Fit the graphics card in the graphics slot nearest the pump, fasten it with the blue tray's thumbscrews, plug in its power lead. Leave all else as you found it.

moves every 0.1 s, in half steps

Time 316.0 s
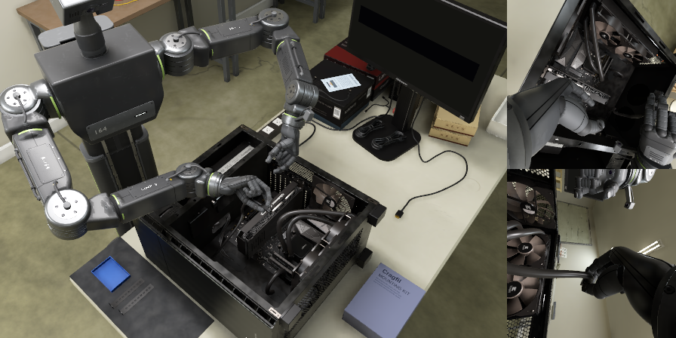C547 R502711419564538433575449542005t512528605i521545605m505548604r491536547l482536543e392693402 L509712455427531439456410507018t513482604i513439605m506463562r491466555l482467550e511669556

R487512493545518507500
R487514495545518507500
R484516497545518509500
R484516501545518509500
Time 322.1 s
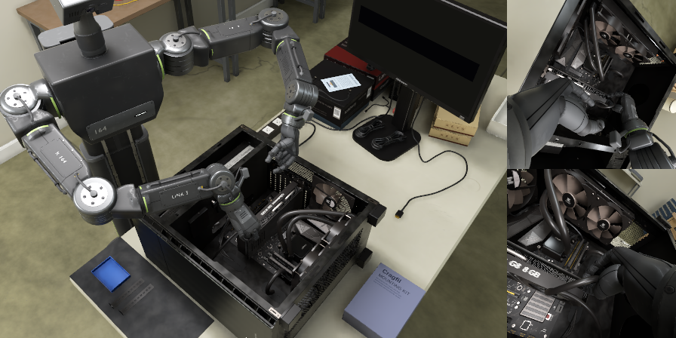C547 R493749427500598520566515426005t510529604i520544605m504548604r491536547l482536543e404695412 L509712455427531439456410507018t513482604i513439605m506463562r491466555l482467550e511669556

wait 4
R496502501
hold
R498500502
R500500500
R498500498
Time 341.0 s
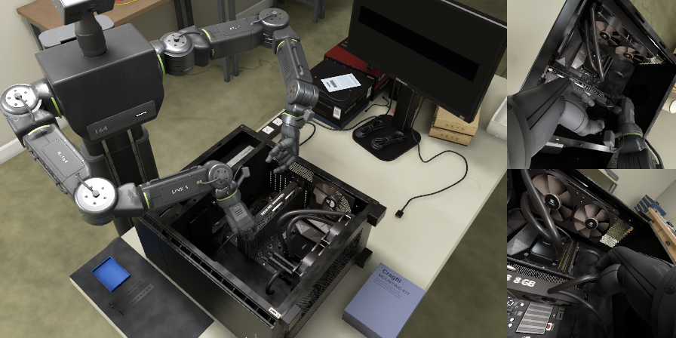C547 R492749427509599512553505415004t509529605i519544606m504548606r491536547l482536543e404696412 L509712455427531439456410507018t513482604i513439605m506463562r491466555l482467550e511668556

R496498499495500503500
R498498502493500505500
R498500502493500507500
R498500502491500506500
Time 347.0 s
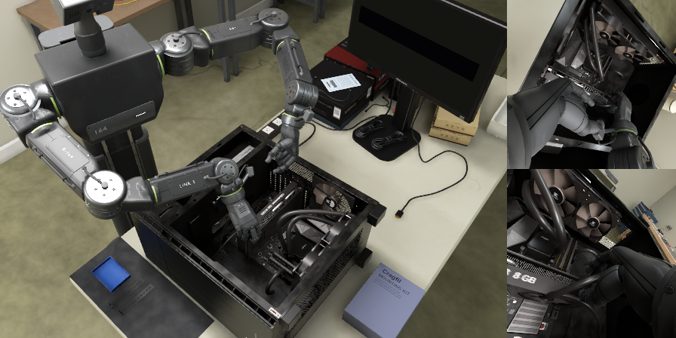C547 R492750427502600503554502416032t513516604i520561606m506561605r492534555l482533549e409694416 L509712455427531439456410507018t513482604i513439605m506463562r491466555l482467550e511669556

R491486494501500496500t501500500
R486482487503500495500
R482476480505500493500t499502501l500499501
R475466474510500492500
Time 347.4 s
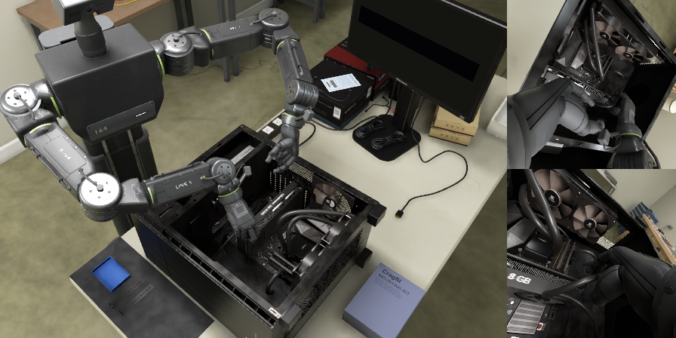C547 R491748425504600504554502416032t514516604i520561606m506560605r492534555l482533550e406693413 L509712455427531439456410507018t513482604i513439605m506463562r491466555l482467550e511669556

R467452469512500490500t499502500e461466449
R462432466512500490500e457438440
R458414465510500490500e461408439
R456396473507500493500e464384446
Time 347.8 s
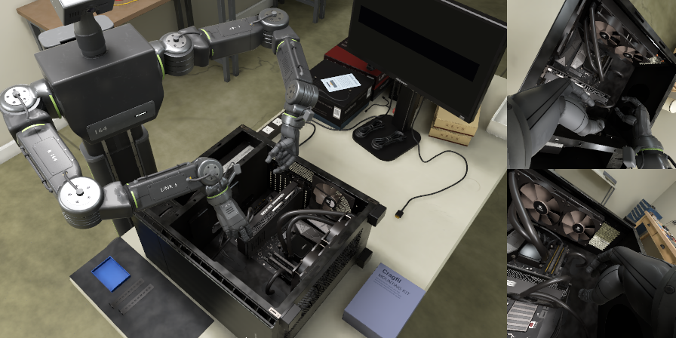C547 R486738420510599510554504416030t513518604i520561606m506560605r492534555l482532550e399685404 L509712455427531439456410507018t513482604i513439605m506463562r491466555l482467550e511668556

R455384481e468364457
R458378487504500499500e471350472
R461386492e474354487
R468408496e478378498
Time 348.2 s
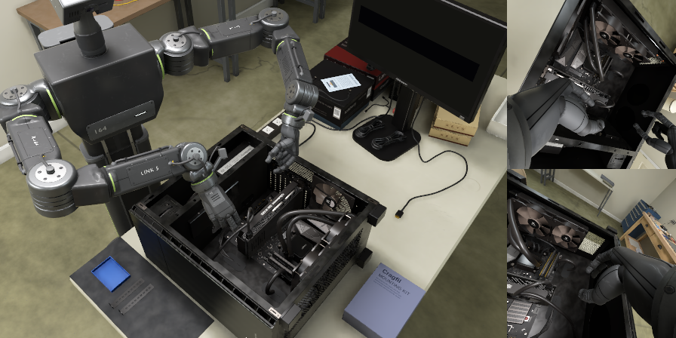C547 R480720417512598513554504416030t513518604i520561606m506560605r492534555l482532550e394663398 L509712455427531439456410507018t513482604i513439605m506463562r491466555l482467550e511668556

R476436497e485410505
R486464499
hold
R496492499500500502500
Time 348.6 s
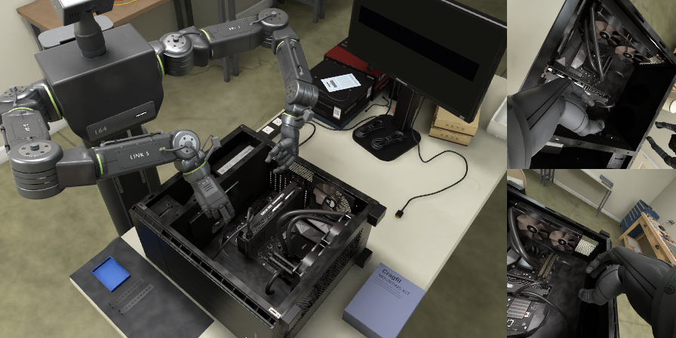C547 R477712417512598513554505416030t513518604i520561606m506560605r492534555l482532550e392652398 L509712455427531439456410507018t513482604i513439605m506463562r491466555l482467550e511669556

hold
hold
hold
hold
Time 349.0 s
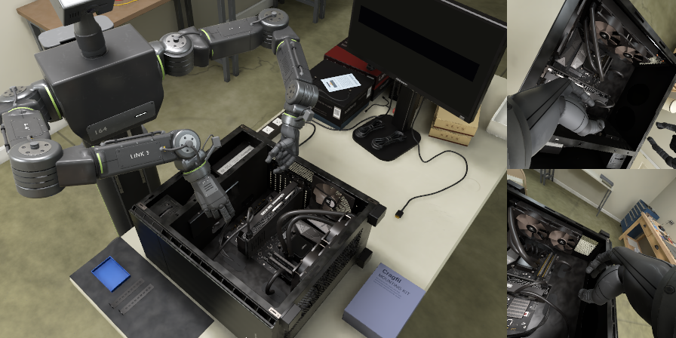C547 R477712417511599513554505416030t513518604i520561606m506560605r492534555l482532550e392651398 L509712455427531439456410507018t513482604i513439605m506463562r491466555l482467550e511669556

hold
hold
hold
hold
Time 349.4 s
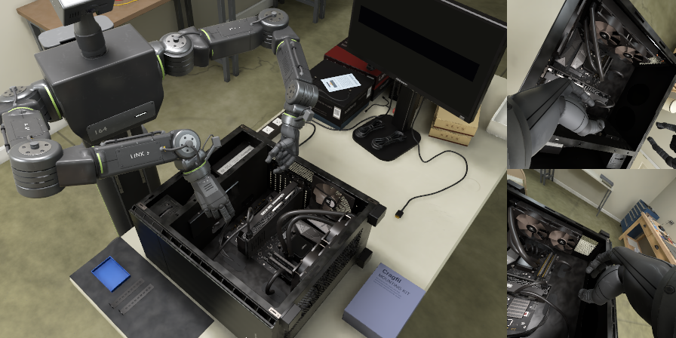C547 R477712417511599513554505416030t513518604i520561606m506560605r492534555l482532550e392651398 L509712455427531439456410507018t513482604i513439605m506463562r491466555l482467550e511669556

hold
hold
hold
hold
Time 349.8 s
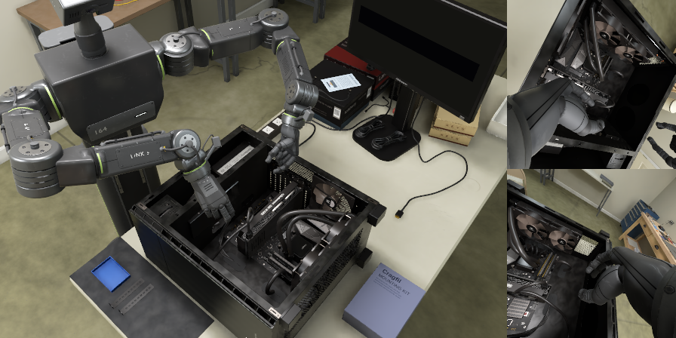C547 R477712417511599513554505416030t513518604i520561606m506560605r492534555l482532550e392651399 L509712455427531439456410507018t513482604i513439605m506463562r491466555l482467550e511669556

done
